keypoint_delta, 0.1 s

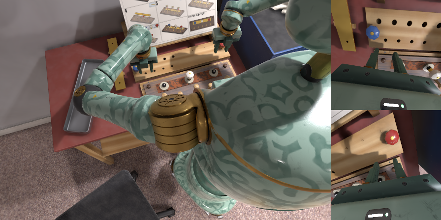R 236 787 628, -1 100 1, 99 0 12, 39. L -108 787 523, 0 100 0, 99 0 12, 39. Base. Camera 865, -2 92 38, 100 3 0

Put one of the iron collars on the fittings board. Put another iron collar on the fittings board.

R482501451504501500495501498 L544502469494501497504501498 B500500500
